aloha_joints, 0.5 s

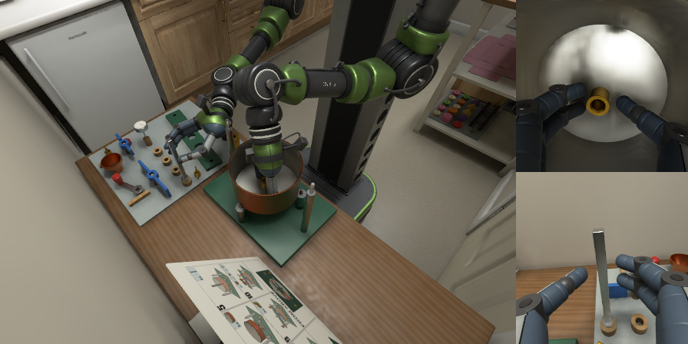R joints -15 -14 94 92 -25 0, 571 -80 931, 99 -1 -17, -1 -100 0, 31, tips 0 -24 145, 12 23 147, -12 23 147. L joints -22 2 105 -35 -98 -106, 468 117 896, -4 -8 -100, 51 85 -9, 32, tips 0 24 144, 12 -25 146, -12 -25 146. Torso joints 695. Base. Camera 725 387 1429, -39 -46 -80, -72 70 -4
[-0.386, 0.029, 1.832, -0.605, -1.715, -1.857, 0.25, 0.000, 0.024, 0.144, 0.012, -0.025, 0.146, -0.012, -0.025, 0.146, -0.262, -0.241, 1.645, 1.613, -0.434, -0.001, 0.24, 0.000, -0.024, 0.145, 0.012, 0.023, 0.147, -0.012, 0.023, 0.147, 0.695, 0.000, 0.000, 0.000]

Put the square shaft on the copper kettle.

[-0.375, -0.013, 2.149, -0.648, -1.888, -1.886, 0.29, 0.000, 0.027, 0.145, 0.012, -0.026, 0.147, -0.012, -0.026, 0.147, -0.261, -0.242, 1.645, 1.610, -0.435, 0.002, 0.24, 0.000, -0.025, 0.145, 0.012, 0.024, 0.146, -0.012, 0.023, 0.147, 0.695, 0.000, 0.000, 0.000]
